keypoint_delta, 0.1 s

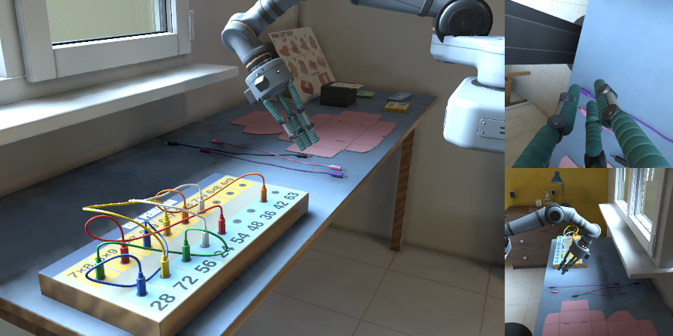R 130 336 1082, 53 79 -31, -78 31 -54, 24. Camera 430, 0 35 94, 100 0 0

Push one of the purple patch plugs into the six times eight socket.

R525528524505496502506497500
